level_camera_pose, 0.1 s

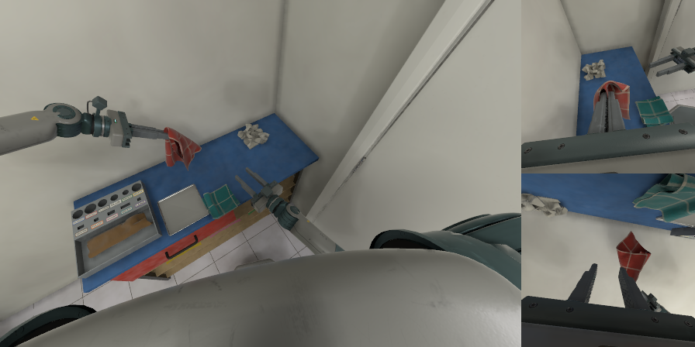R -72 658 402, -69 4 72, -72 -1 -69, 46. L -352 507 482, 67 62 39, 51 -1 -86, 3. Base. Head -12 58. Camera 1607, 0 85 53, 100 0 0
R482664350431504572428499431046 L412627371567562539551499414003 B500500500 E500500

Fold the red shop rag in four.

L420620371571558540550499414001
